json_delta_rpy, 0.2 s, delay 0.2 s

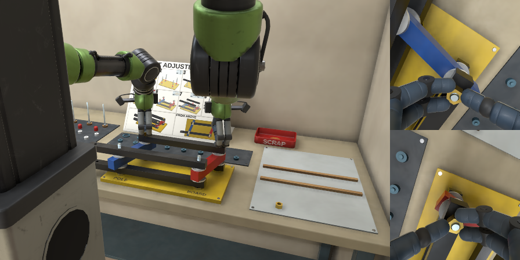R 546 -130 95, -7 -3 -100, -89 -45 7, 7, tips 0 -15 129, 12 9 131, -12 11 131. L 548 110 94, -7 -2 -100, 90 43 -7, 8, tips 0 15 129, 12 -8 131, -12 -12 130. Base. Camera -316 -300 496, 89 25 -38, 28 -96 2

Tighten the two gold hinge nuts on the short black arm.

{"right": {"grip": 0.12, "thumb": {"thumb_x": 0.0, "thumb_y": -3.1, "thumb_z": -0.2}, "index": {"index_x": 0.0, "index_y": 3.0, "index_z": -0.1}, "middle": {"middle_x": 0.0, "middle_y": 2.9, "middle_z": -0.2}}, "left": {"position": {"x": 0.3, "y": -0.2, "z": 0.6}, "grip": 0.13, "thumb": {"thumb_x": 0.0, "thumb_y": 3.1, "thumb_z": 0.3}, "index": {"index_x": 0.0, "index_y": -3.8, "index_z": 0.3}, "middle": {"middle_x": 0.0, "middle_y": -3.3, "middle_z": 0.3}}}
